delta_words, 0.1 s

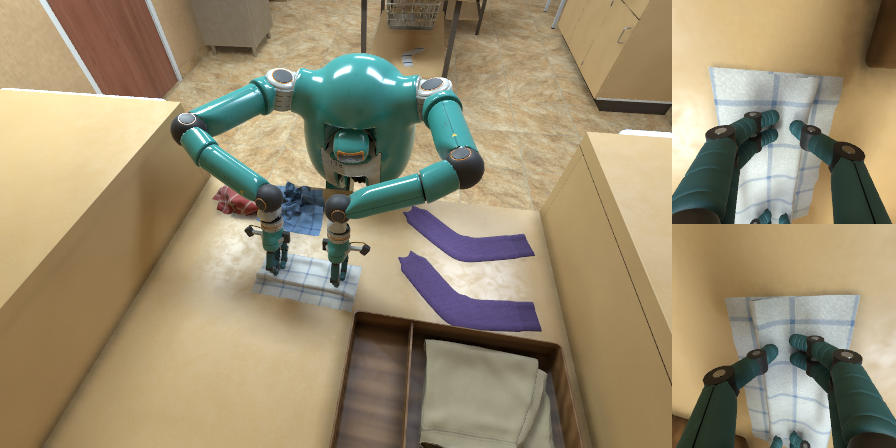R -212 854 556, -5 97 -25, 20 26 94, 12, tips 0 -15 146, 12 14 147, -12 14 147. L -36 854 512, -6 96 -26, -20 -26 -94, 11, tips 0 15 145, 12 -13 146, -12 -14 146. Base. Camera 878, -4 77 64, 100 5 0

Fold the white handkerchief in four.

R down 1 near 1 close 1t500500500i500500500m500500500 L down 1 near 1 open 1t500500500i500500500m500500500 B500500500
